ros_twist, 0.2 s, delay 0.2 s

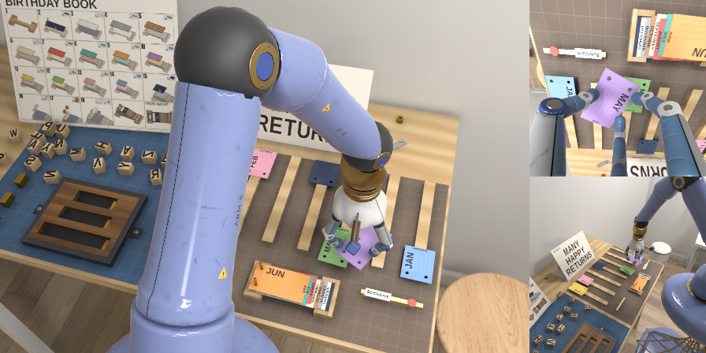R 452 -125 77, 1 0 -100, 44 90 0, 49, tips 0 -38 147, 24 18 149, -23 18 149. Base. Camera -57 -171 896, 58 24 -78, 30 -95 -7

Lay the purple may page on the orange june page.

twist: {linear: {x: -0.078, y: 0.099, z: 0.000}, angular: {x: -0.03, y: 0.01, z: -1.45}}
gripper: {position: 0.034}
thumb: {thumb_x: 0.000, thumb_y: 0.000, thumb_z: 0.000}
index: {index_x: 0.000, index_y: 0.000, index_z: 0.000}
middle: {middle_x: 0.000, middle_y: 0.000, middle_z: 0.000}
cmd_vel: {linear: {x: 0.000, y: 0.000}, angular: {z: 0.00}}
